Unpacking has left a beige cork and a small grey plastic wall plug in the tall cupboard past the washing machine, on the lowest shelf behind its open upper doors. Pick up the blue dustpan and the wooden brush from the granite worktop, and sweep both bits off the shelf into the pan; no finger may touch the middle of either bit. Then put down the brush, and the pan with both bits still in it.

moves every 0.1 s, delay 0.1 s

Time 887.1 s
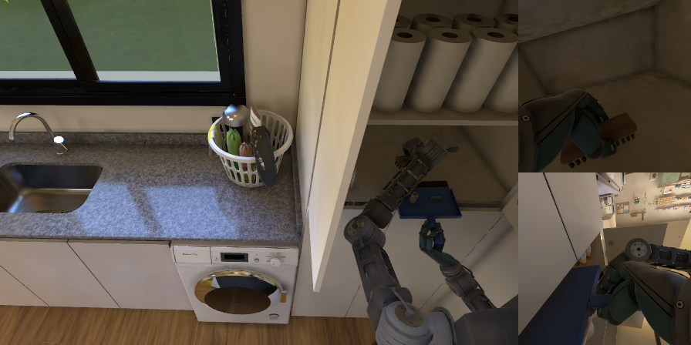C544 R647714410504423563400492496014t514533624i525564627m504559625r488544611e712763299 L651703485532592524520518404040t515483624i521428625m504429626r488430622e581704392

R508502539 L494520532500493500500
R507503535 L496517522500495500500
R505504528499500500500 L499513513
R503504518 L500509505
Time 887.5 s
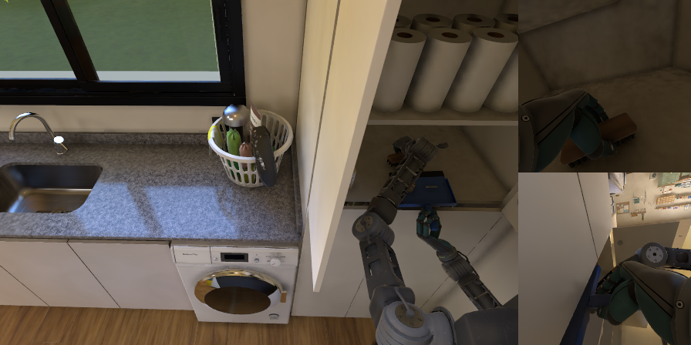C544 R650716425503424564400492495014t513533624i525564627m504559625r488544611e711761313 L649711497530592526528517406040t515483624i521428625m504429626r488430622e588701392

R502502510499500500500 L500506502
R501501504
hold
R500500501 L500501500
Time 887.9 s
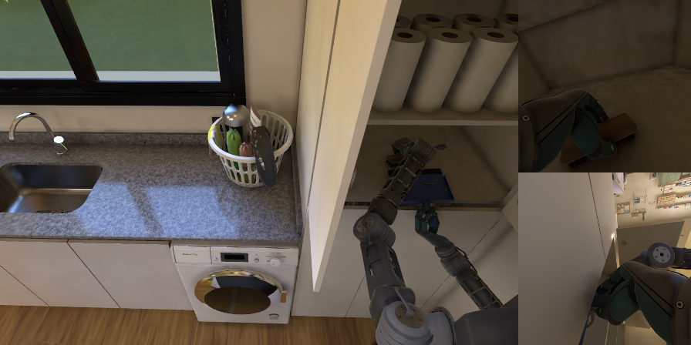C544 R650717428503424565400492495014t513533623i525565627m504559625r488544611e711761315 L649712497530592526528518406040t515483624i521428625m504429626r488430622e588701392

hold
hold
hold
R502500500499500501500 Lt501476495i499513497m500506498r500504499
R503500500498500503500 Lt500493499i500504499m500502499r500501500
